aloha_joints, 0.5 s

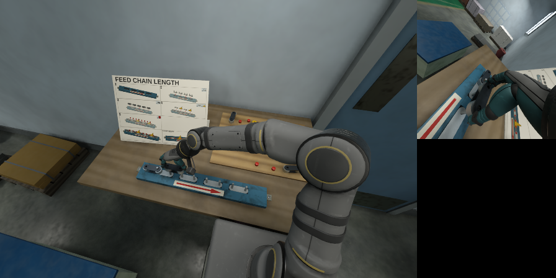R joints 6 30 62 112 -3 24 -41, 303 376 942, 0 0 -100, 2 100 0, 72, tips 13 -2 105, 21 85 106, 5 81 106. Torso joints 537. Base. Head 13 50. Camera 14 177 1504, 62 14 -77, 23 -97 0
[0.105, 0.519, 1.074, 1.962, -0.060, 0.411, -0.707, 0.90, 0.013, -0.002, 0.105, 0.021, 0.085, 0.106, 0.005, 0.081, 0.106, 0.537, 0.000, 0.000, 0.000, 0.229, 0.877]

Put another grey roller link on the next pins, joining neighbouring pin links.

[0.077, 0.545, 1.040, 1.974, -0.078, 0.374, -0.707, 0.72, 0.014, 0.013, 0.106, 0.019, 0.077, 0.107, 0.005, 0.077, 0.106, 0.537, 0.000, 0.000, 0.000, 0.229, 0.877]
